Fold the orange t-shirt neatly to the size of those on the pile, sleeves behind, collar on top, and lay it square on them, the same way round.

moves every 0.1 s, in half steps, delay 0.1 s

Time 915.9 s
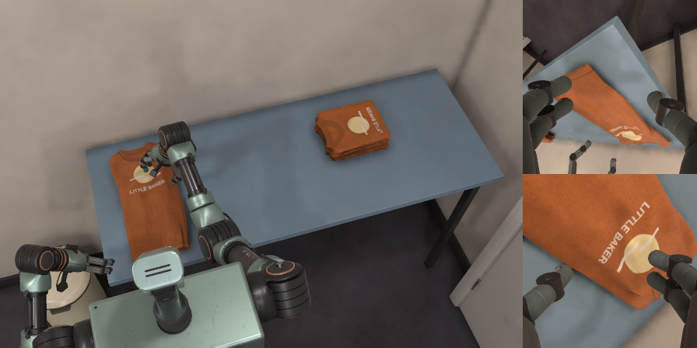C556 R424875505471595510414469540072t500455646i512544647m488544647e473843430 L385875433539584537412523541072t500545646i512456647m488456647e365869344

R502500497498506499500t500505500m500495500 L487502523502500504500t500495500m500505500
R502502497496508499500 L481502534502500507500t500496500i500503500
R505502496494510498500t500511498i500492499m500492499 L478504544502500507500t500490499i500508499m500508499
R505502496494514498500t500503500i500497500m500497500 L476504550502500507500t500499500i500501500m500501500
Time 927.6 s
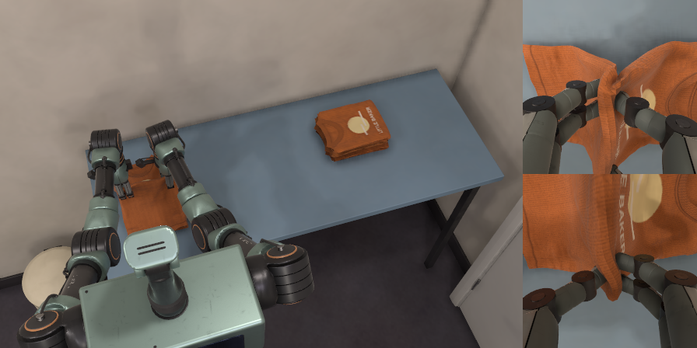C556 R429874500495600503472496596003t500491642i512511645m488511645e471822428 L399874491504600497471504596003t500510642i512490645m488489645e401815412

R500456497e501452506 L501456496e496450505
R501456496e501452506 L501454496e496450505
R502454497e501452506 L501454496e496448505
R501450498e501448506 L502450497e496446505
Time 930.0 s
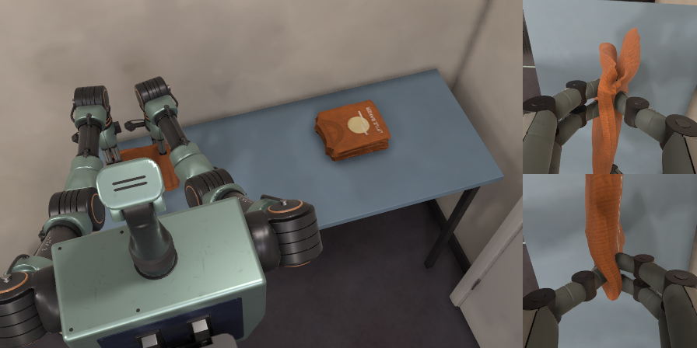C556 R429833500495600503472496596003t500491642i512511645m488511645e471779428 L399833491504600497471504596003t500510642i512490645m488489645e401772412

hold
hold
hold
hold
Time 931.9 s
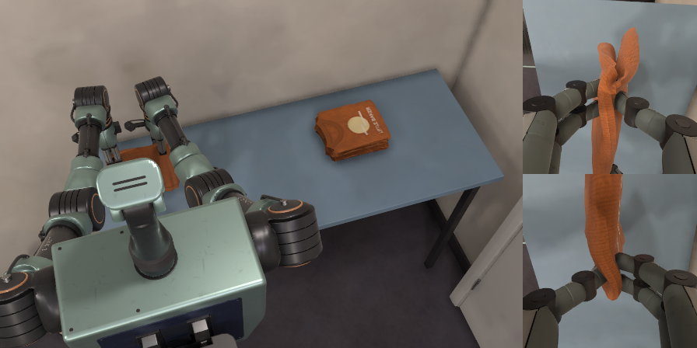C556 R429833500495600503472496596003t500491642i512511645m488511645e471779428 L399833491504600497471504596003t500510642i512490645m488489645e401772412

R496494505503492500500 L498494496498494499500
R496494505503492500500 L498492496498492499500
R494492508502490501500 L496492495498488499500
R493492509502486501500 L496490495498486499500
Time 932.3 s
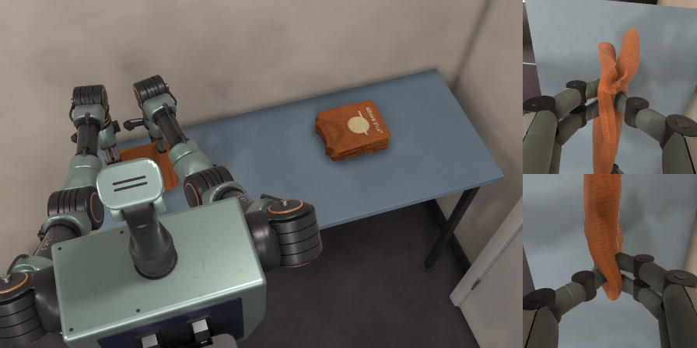C556 R428832501495600504467495594003t500491642i512511645m488511645e471778429 L398832491505600496468505594003t500510642i512490645m488489645e401771413

R491490511504484501500 L496488495497484498500
R489488511506482502500 L495488494497482498500
R487486513506480502500 L493488492498480496500
R486488512505478504500 L495488491498478496500t500483492
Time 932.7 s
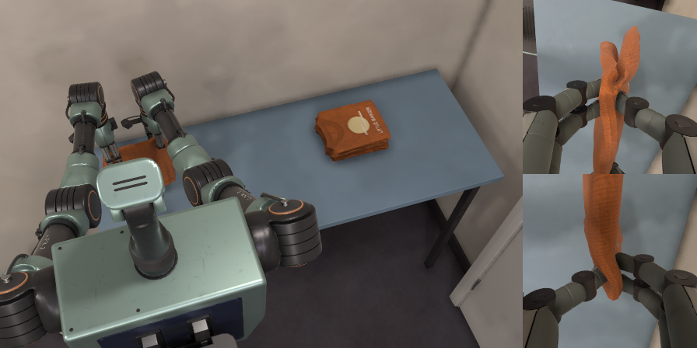C556 R426831504494600505457492590003t500491642i512511645m488511645e470774432 L397830491507600495457507590002t500510642i512490645m488490645e399771413

R483486512505478504500 L495486491496478495500
R483486512508478503500 L495486491496478495500m500515493
R484486511508478503500 L495486491498478496500i500514494
R484486508508478503500 L496486489498478496500m500516493
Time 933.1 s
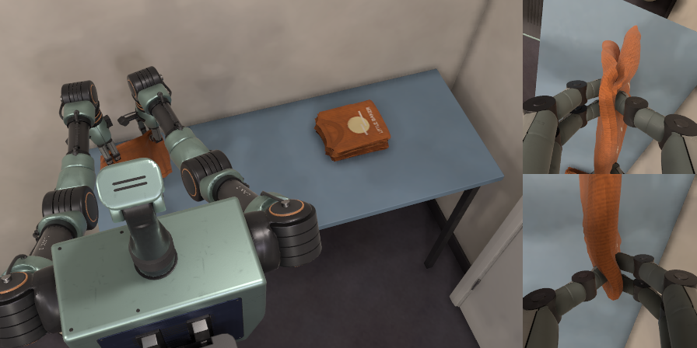C556 R422828508490599508443488581003t500491642i512511645m488511645e470770434 L396828490512599495443511582002t500509642i512490645m488490645e398772413

R484484508508478503500 L496486489498478496500t500483491i500515493
R482486507509478505500 L497488488496478495500
R482486504509478505500 L497488488496478495500
R482486504509478505500 L496486489498478496500
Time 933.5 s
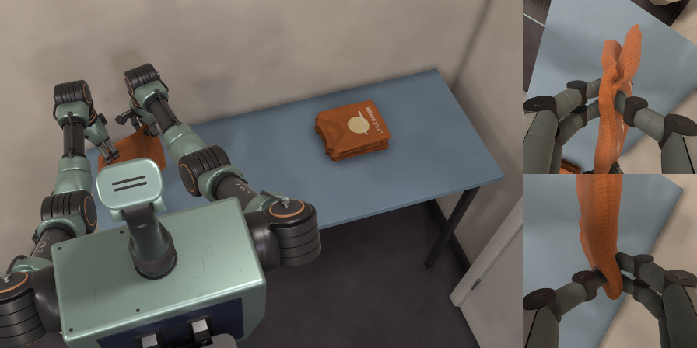C556 R418826510486598511431482570003t500491642i512511645m488511645e469767435 L395826488516599495431514571002t500509643i512490645m488490645e397774411

R481486505508478506500 L496486489498478496500
R482486504508480506500 L497486488498478496500
R480486502508478506500i500485493 L497486488499476494500
R480486500508478506500 L499486489499478494500
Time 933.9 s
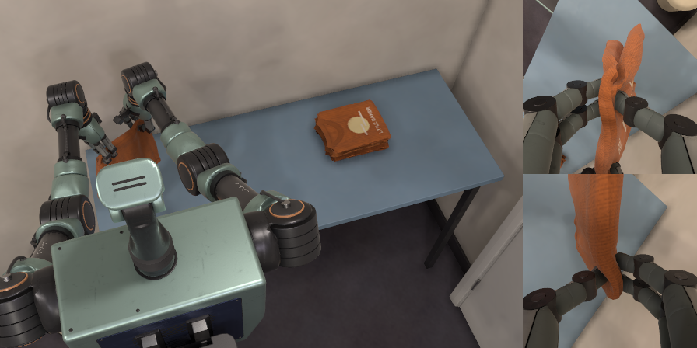C556 R413824512480597515422475557002t500492642i512511645m488511645e468766436 L394824486520598497421518559002t500509643i512490645m488490645e396777410

R480484500508478506500 L500486487499478494500
R481486498508480506500 L497486488499478494500
R480486500507480508500 L497486488499476494500
R480486497507478508500m500484493 L500486487499476494500
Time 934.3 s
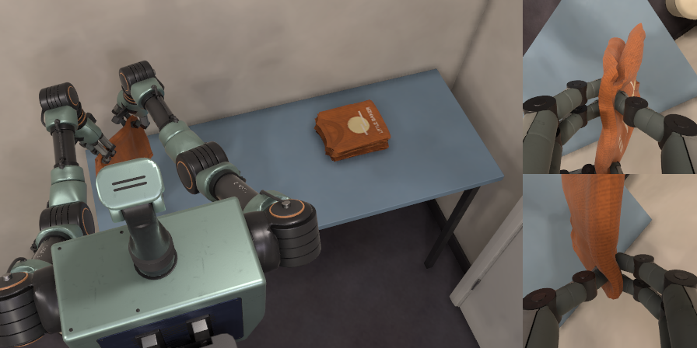C556 R408821513474595516415469543002t500492642i512511645m488511645e468765436 L394821484524597500413521545002t500509643i512490645m488490645e395780407

R481484498507478508500 L500486487499478494500
R481486495508480509500 L500486487499478494500
R479484494508480509500 L500484487499478494500
R479486491507480508500 L500486487501478496500
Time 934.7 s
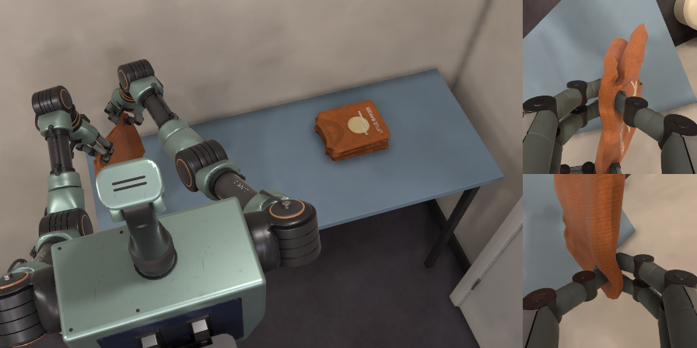C556 R403819513465592516412462528002t500492642i512511645m488510645e467764436 L394819483527596504408525529002t500509643i512490645m488490645e394783404

R479484494505480509500 L498486486501478496500
R479486491505478509500 L500486487501476496500
R480486490505480509500 L500486487501478496500
R479486488507480511500 L500486487501478496500
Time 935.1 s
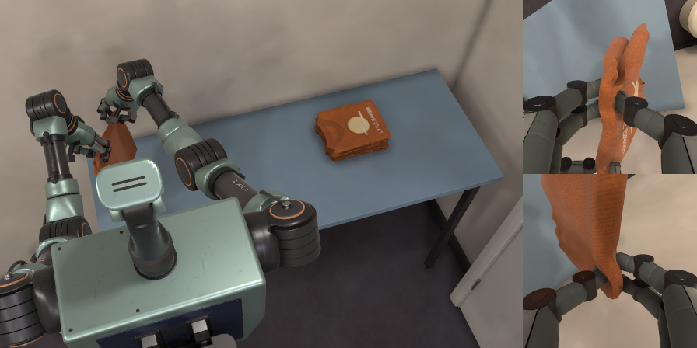C556 R398816512457589514411456513002t500492642i512511645m488510645e467763437 L393816480530595510405528514002t500509643i512490645m488490645e394787401

R479484488507480511500t500516492 L500486487502476494500
R478484486505480509500 L501484486502476494500
R478484486505482509500 L499484484501478496500
R478484486504482511500 L498484486501478496500
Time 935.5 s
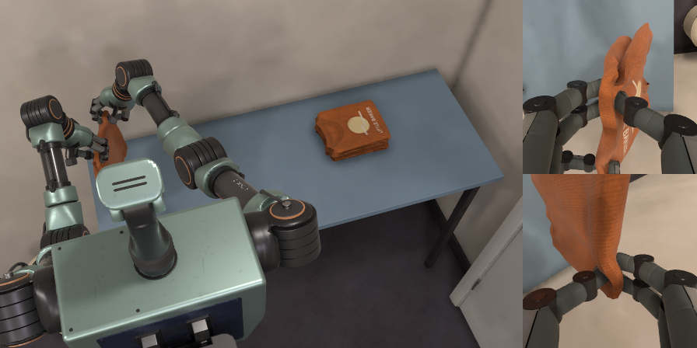C556 R393814510450586511414449498002t500492642i512511645m488511645e467762437 L393813478531594516405532498002t500509643i512490645m488490645e394790398

R479486484504482511500 L500486487502478494500
R481484482504482511500 L501486486504478495500
R482486481504482511500 L500486487502480497500
R484484482505484509500 L500486487502480497500
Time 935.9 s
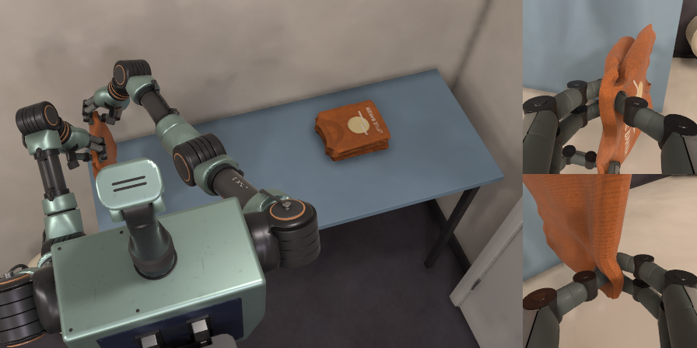C556 R387811508442581506419443485001t500492642i512511645m488511645e466760438 L393810476531592523408535483002t500509643i512490645m488490645e394793394

R485486483504486508500 L501486488502482497500
R487490485502488507500 L501490488502486497500
R491490485502490507500 L500490490501488498500
R493490487501492506500 L501492493501490498500
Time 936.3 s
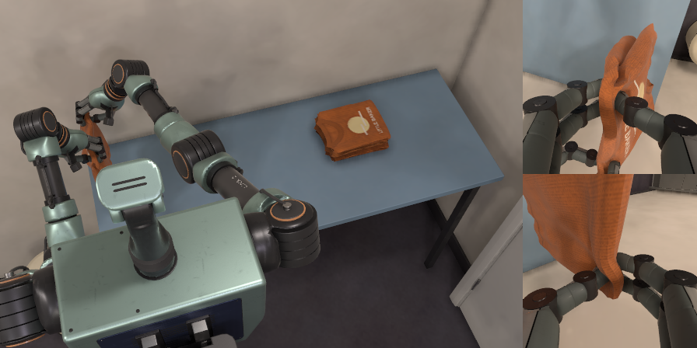C556 R383809505437578501425439476001t500492642i512511645m488511645e466757438 L393808474530591528412538472002t500509643i512490645m488490645e395795392

R495494486 L502494494501492498500
R499492492500496503500 L501496496
R502496491 L501496496500498500500
hold
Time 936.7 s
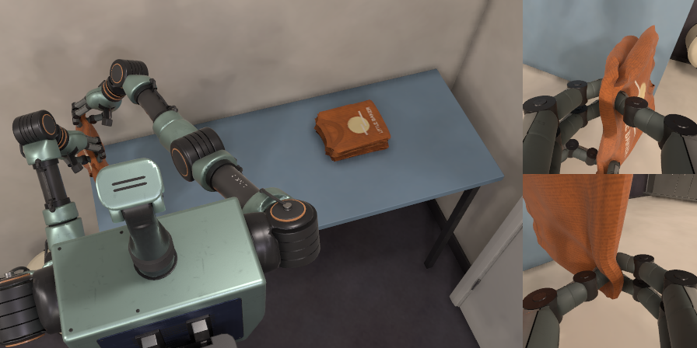C556 R381808503435576498427437472001t500493642i512511645m488511645e466756439 L392807473529591530414539467002t500509643i512491645m488490645e396796391

hold
hold
hold
hold
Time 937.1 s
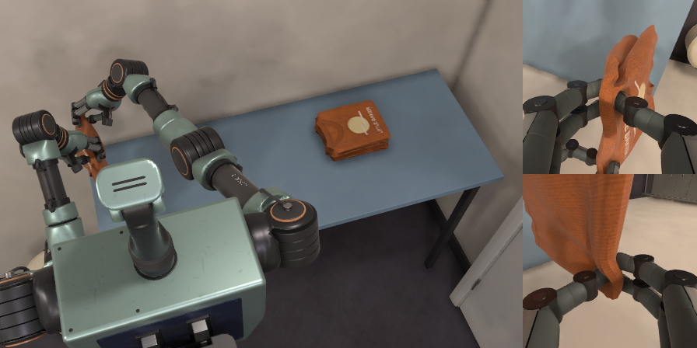C556 R381808503434576498428437472001t500493642i512511645m488511645e466756439 L392807473529591530414538467002t500509643i512491645m488490645e396796391

hold
hold
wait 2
B500497500
B501491499
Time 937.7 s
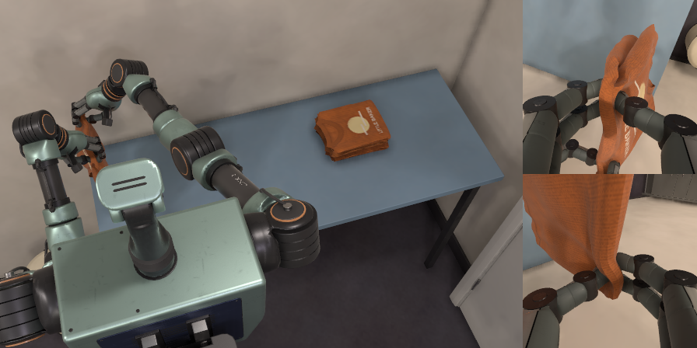C556 R381808503434576498428437472001t500493642i512511645m488511645e466756439 L392807473529591530414538467002t500509643i512491645m488490645e396796391

B502483499
B503475498
B504468498
B504462497
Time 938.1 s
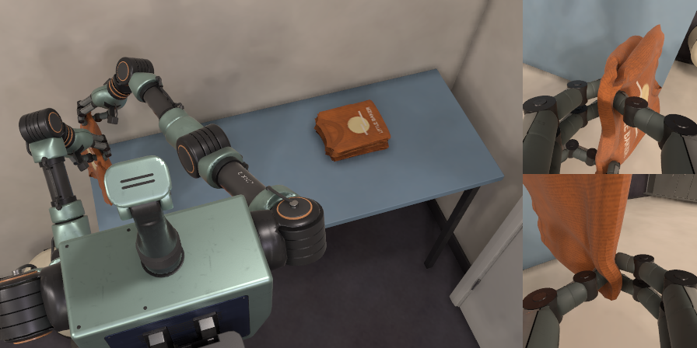C556 R386808506435576499427437472001t500493642i512511645m488511645e472756442 L397807475529591530414539467002t500509643i512491645m488490645e402796394

B505455496
B506449496
B507443496
B507440496
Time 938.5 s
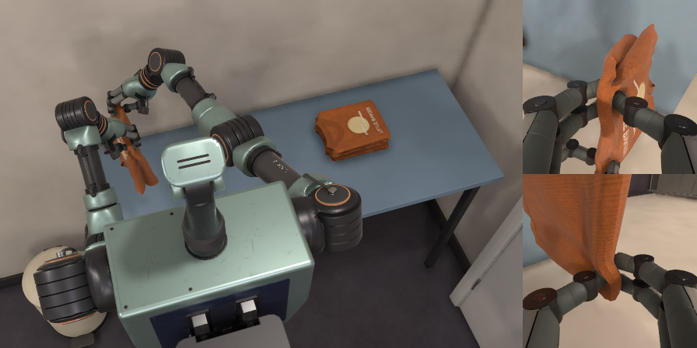C556 R406808514435576499427437473001t500493642i512511645m488511645e490756449 L416807484530591530413539468002t500509643i512491645m488490645e420796402

B507435495
B507432494
B507430494
B508428494
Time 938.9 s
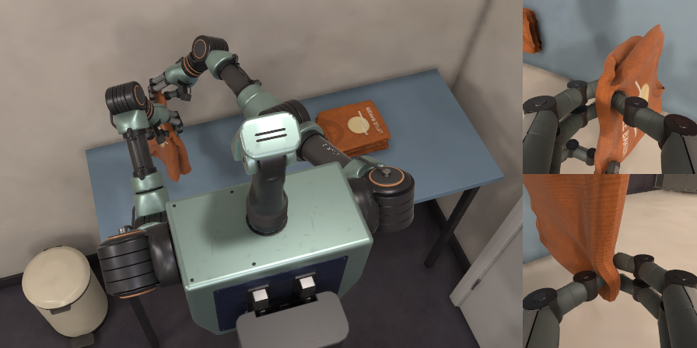C556 R433808526435576500427437474001t500493642i512511645m488511645e516756459 L444807495530591529413539469002t500509643i512491645m488490645e445796413

B509426495
B508427495
B508428494
B508430494
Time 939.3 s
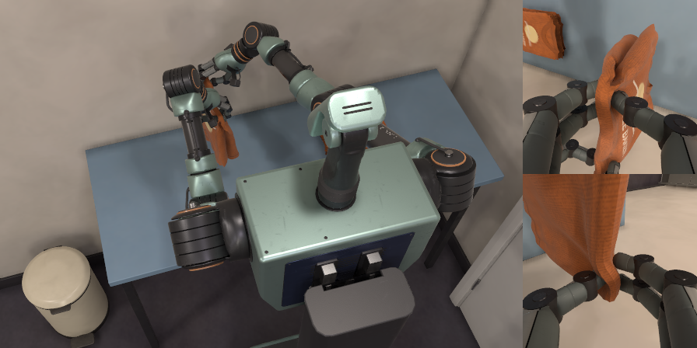C556 R465808539434576501427437475001t500493642i512511645m488511645e547756471 L475807508530591529412538471002t500509643i512491645m488490645e475796425

B508433495
B507435495
B506439495
B506444495
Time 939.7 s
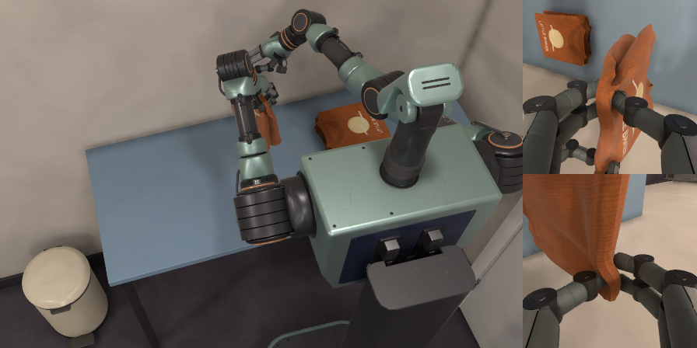C556 R495808550434575502426437476001t500493642i512511645m488511645e576756481 L505807519531591528412538472002t500509643i512490645m488490645e503796437

B506448496
B505455497
B504460497
B504467497
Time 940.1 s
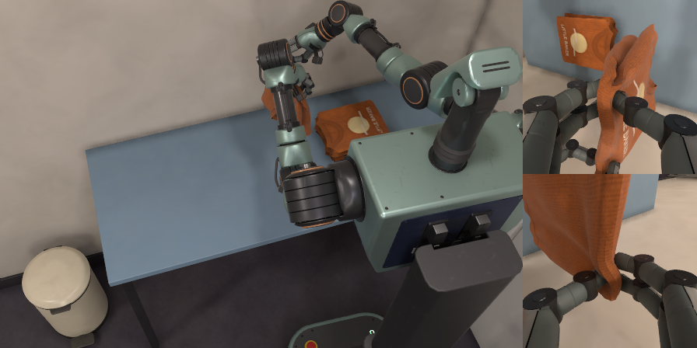C556 R519808559434575503426436477001t500493642i512511645m488511645e598756488 L528807528531591528412538473002t500509643i512490645m488490645e525796445

B503474498
B502483499
B501490499
hold
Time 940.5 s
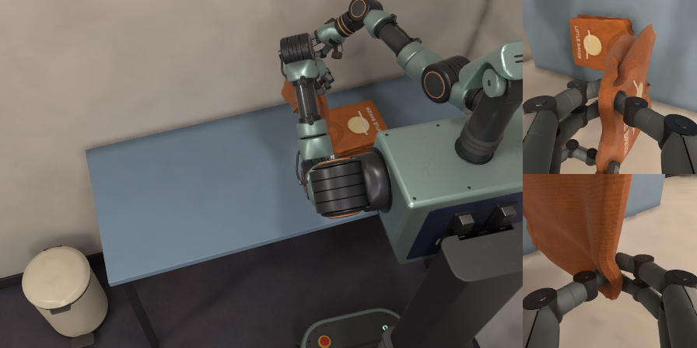C556 R531808563434575503426436478001t500493642i512511645m488511645e610756492 L540807532531591528411538474002t500509643i512490645m488490645e536796449

hold
hold
hold
hold
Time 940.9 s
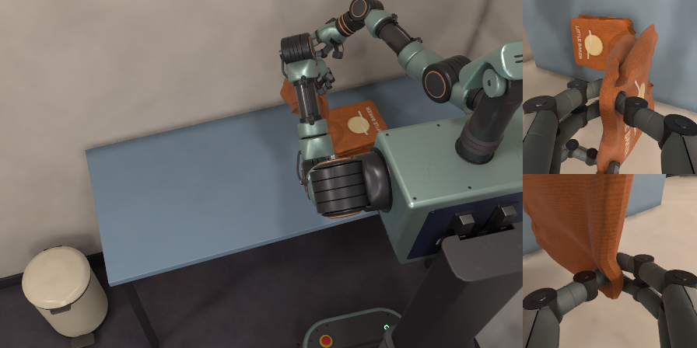C556 R531808563435576504426437478001t500493642i512511645m488511645e610756492 L540807532531591528411539474002t500509643i512490645m488490645e537796450

hold
hold
hold
hold
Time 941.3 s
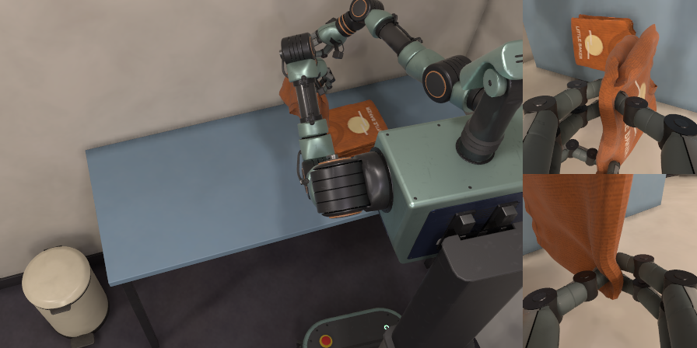C556 R531808563435575504426437478001t500493642i512511645m488511645e610756492 L540807532531591528411538474002t500509643i512490645m488490645e537796450

hold
hold
hold
hold
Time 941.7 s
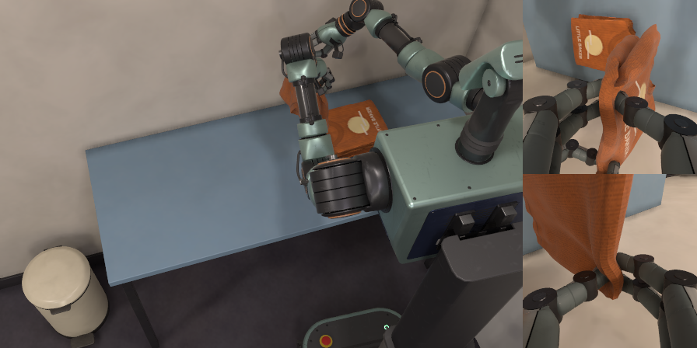C556 R531808563435576504426437478001t500493642i512511645m488511645e610756492 L540807532531591528411538474002t500509643i512490645m488490645e537796450

hold
hold
hold
hold
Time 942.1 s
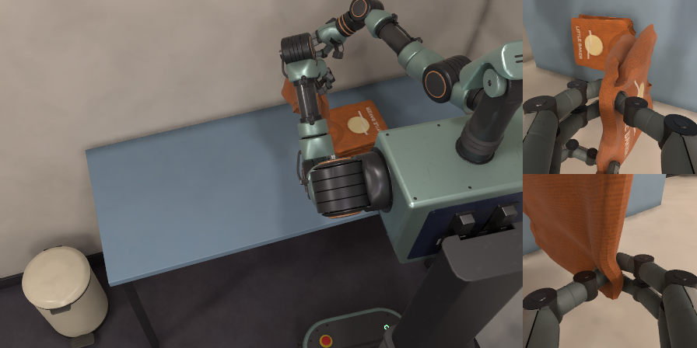C556 R531808563435576504426437478001t500493642i512511645m488511645e610756492 L540807532531591528411538474002t500509643i512490645m488490645e537796450

hold
hold
hold
hold
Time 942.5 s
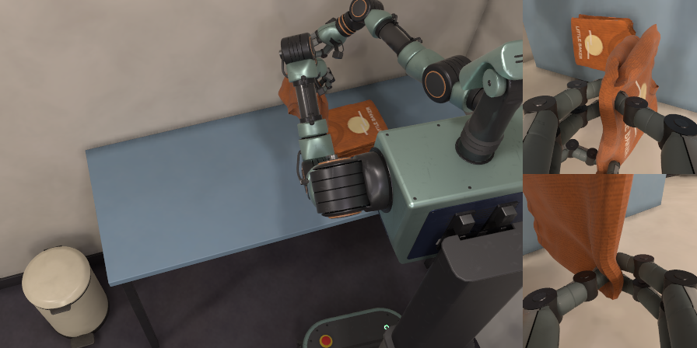C556 R531808563435576504426437478001t500493642i512511645m488511645e610756492 L540807532531591528411538474002t500509643i512490645m488490645e537796450

hold
hold
hold
hold
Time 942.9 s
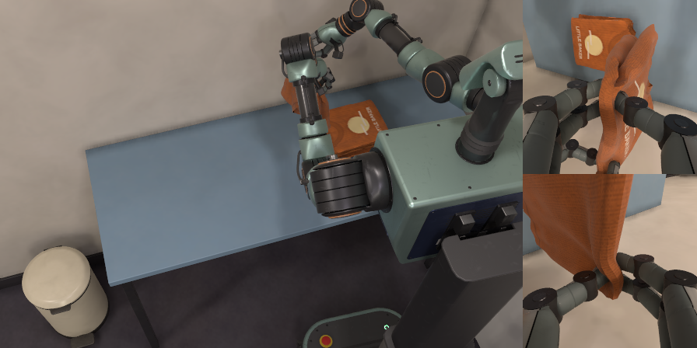C556 R531808563435576504426437478001t500493642i512511645m488511645e610756492 L540807532531591528411538474002t500509643i512490645m488490645e537796450

hold
hold
hold
hold
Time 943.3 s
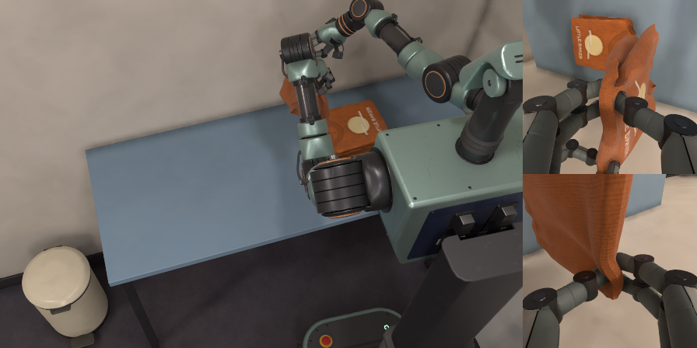C556 R531808563435576504426437478001t500493642i512511645m488511645e610756492 L540807532531591528411538474002t500509643i512490645m488490645e537796450

hold
hold
hold
hold
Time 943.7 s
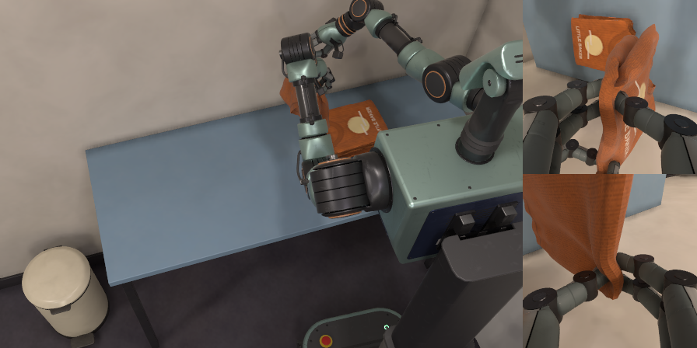C556 R531808563435576504426437478001t500493642i512511645m488511645e610756492 L540807532531591528411538474002t500509643i512490645m488490645e537796450

hold
hold
hold
hold
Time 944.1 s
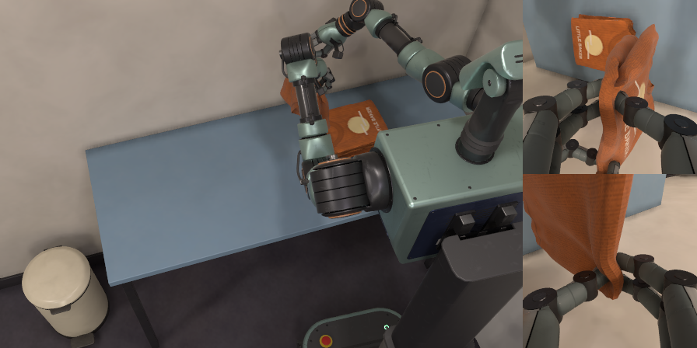C556 R531808563435576504426437478001t500493642i512511645m488511645e610756492 L540807532531591528411538474002t500509643i512490645m488490645e537796450

hold
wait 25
R503500492 L502502497
R503510492e500506503 L502512497e498512503
R503522492e500520503 L502524497e498524503
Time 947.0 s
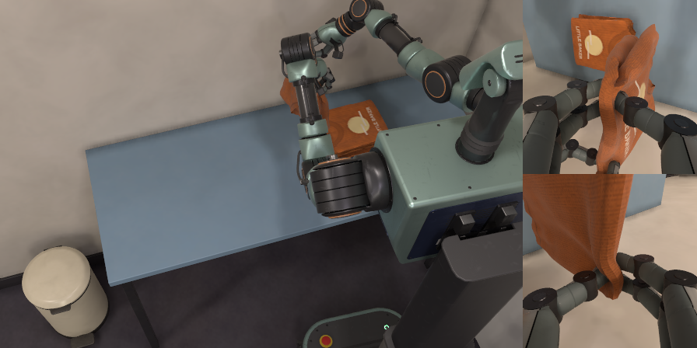C556 R531808563435576504426437478001t500493642i512511645m488511645e610756492 L540808532531591528411538474002t500509643i512490645m488490645e537796449

R504534495e502528504 L501534498e498536503
R504542495e501530506 L501542498e498540503
R504550495e502530507 L500552497e498544499
R504542495e502530504 L500544497e497542500
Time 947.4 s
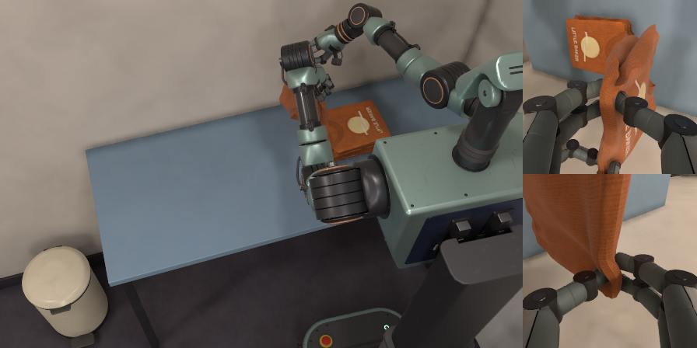C556 R531816563435576504426437478001t500493642i512511645m488511645e610762492 L540815532531591528411538474002t500509643i512490645m488490645e537804449

R505544494e502534504 L501544496e499542502
R503540492e500536503 L502540497e498540503
R503538492e502540501 L502538497e499540504
R505534494e502540501 L501536498e498540506
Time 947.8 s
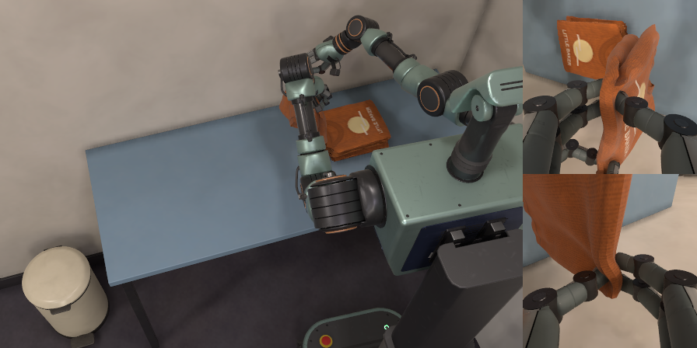C556 R531826563435576504426437478001t500493642i512511645m488511645e610770493 L540825532531591528411538474002t500509643i512490645m488490645e537813449

R505540494e502540501 L501540498e498542503
R505538494e502538501 L501540498e498540503
R503538492e500534503 L502538497e499538502
R503538492e500534503 L501540496e499538502
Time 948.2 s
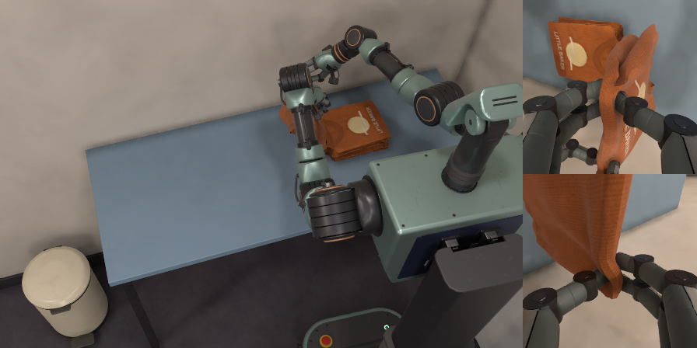C556 R531834563435576504426437478001t500493642i512511645m488511645e610779493 L540834532531591528411538474002t500509643i512490645m488490645e537822449

R502534494e500534503 L501536496e498538503
R504536495e500538503 L501538498e498540503
R505540494e500540503 L501540498e499542504
R505540494e502540501 L501540498e498540503
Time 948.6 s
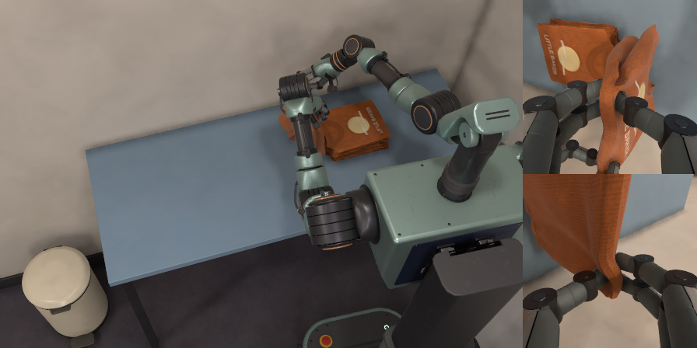C556 R531843563435575504426437478001t500493642i512511645m488511645e610788493 L540843532531591528411538474002t500509643i512490645m488490645e537831449

R505534494e500540500 L502534497e499538504
R503524492e501544498 L502524497e498534509
R502510494e500528500 L501512498e497522508
hold
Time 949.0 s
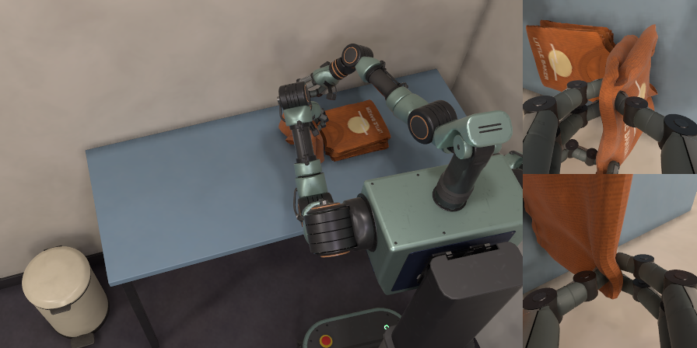C556 R531851563435576504426437478001t500493642i512511645m488511645e610798492 L540851532531591528411538474002t500509643i512490645m488490645e537839449

hold
hold
hold
hold
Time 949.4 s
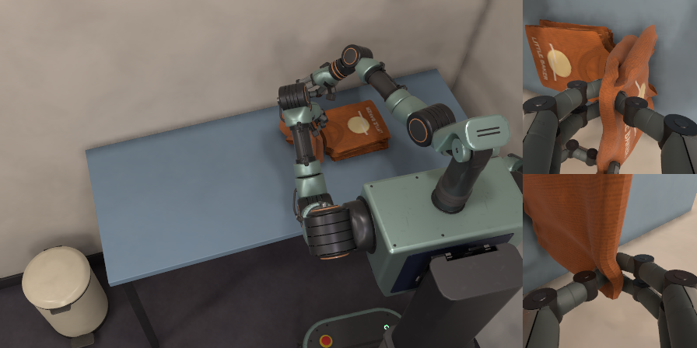C556 R531851563435576504426437478001t500493642i512511645m488511645e610799492 L540851532531591528411539474002t500509643i512490645m488490645e537840450

hold
hold
hold
hold
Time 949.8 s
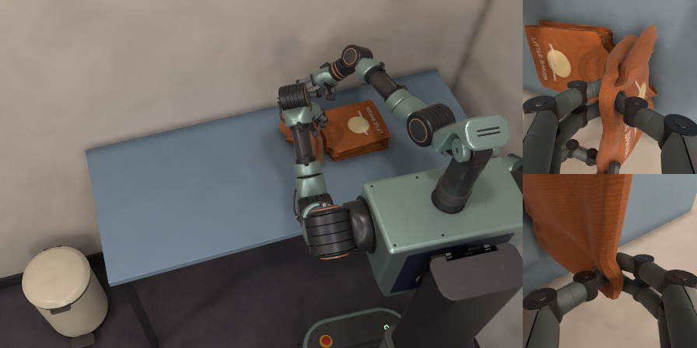C556 R531852563435576504426437478001t500493642i512511645m488511645e610799492 L540851532531591528411538474002t500509643i512490645m488490645e537840450

hold
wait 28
B501492500
B501477500
B502461501
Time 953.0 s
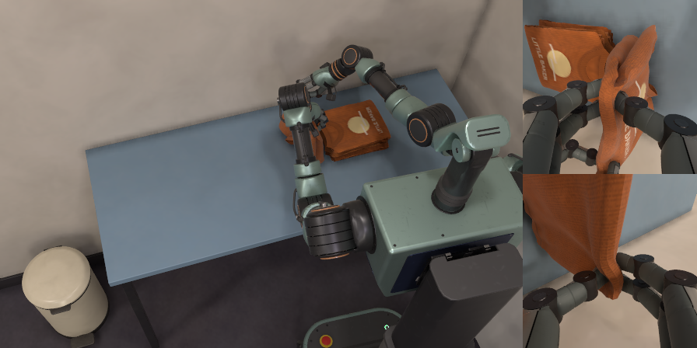C556 R531852563435576504426437478001t500493642i512511645m488511645e611799493 L540851532532591528412539474002t500509643i512490645m488490645e538840450

R520496498 L517496501 B503450501
B504444500
B504444500
B504451501
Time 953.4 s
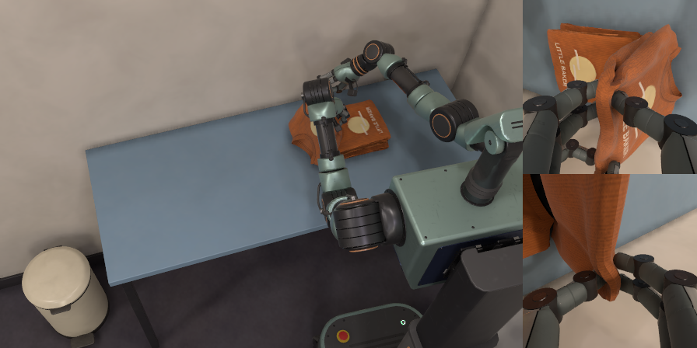C556 R551852569434575504426437478001t500493642i512511645m488511645e630800498 L560851538531591528411538474002t500509643i512490645m488490645e557840455

B503463501
B501479500
hold
hold
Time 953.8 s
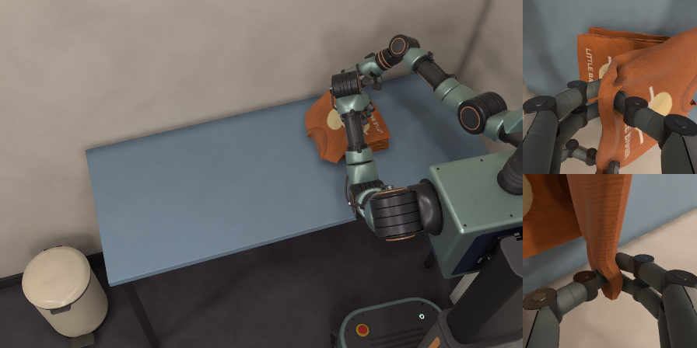C556 R567852574434575503426436478001t500493642i512511645m488511645e645800503 L576851543531591528411538474002t500509643i512490645m488490645e572840460

hold
hold
hold
hold
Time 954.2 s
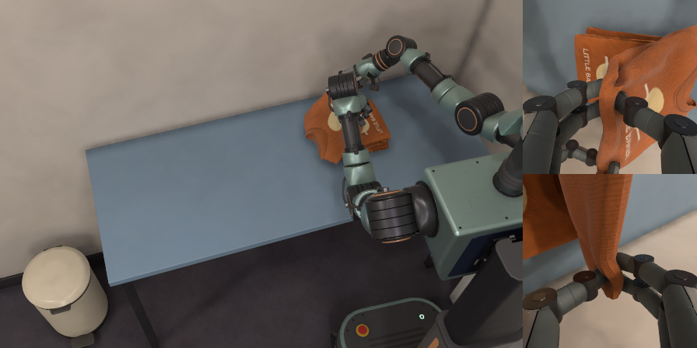C556 R565852573435576503426437478001t500493642i512511645m488511645e645800502 L574851542531591528412539474002t500509643i512490645m488490645e572840460

hold
hold
hold
hold
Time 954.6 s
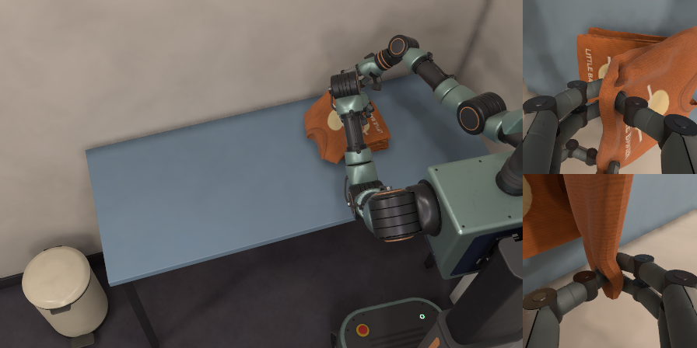C556 R566852573434575503426437478001t500493642i512511645m488511645e645800502 L575851542531591528411538474002t500509643i512490645m488490645e572840460

hold
hold
hold
hold
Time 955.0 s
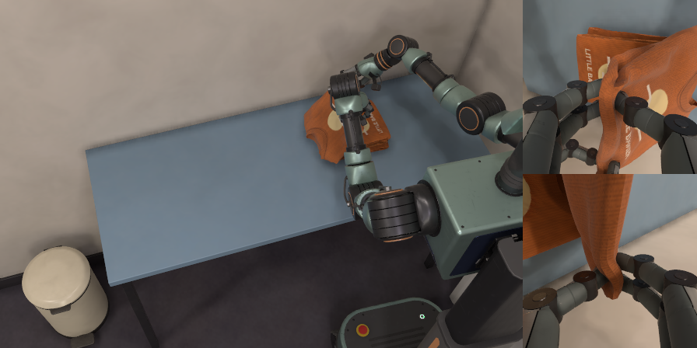C556 R566852573435576503426437478001t500493642i512511645m488511645e645800502 L575851542531591528412538474002t500509643i512490645m488490645e572840460

hold
R506498495 L503500500
R511502496 L507504501497500500500
R517506498 L513508503496502499500
R520510498503502500500 L518510503493504499500
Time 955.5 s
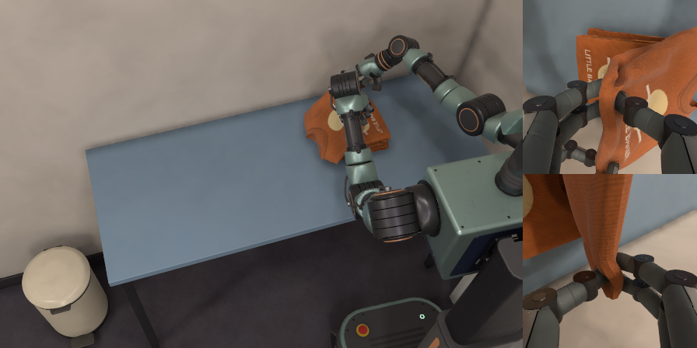C556 R567852573435576504426437478001t500493642i512511645m488511645e646801502 L575852543531591527412538473002t500509643i512490645m488490645e572840460

R523514500 L521514506491504498500
R524518501 L525518507490504497500
R528518504503502500500 L525518507490504497500
R527520501 L526518505490504497500
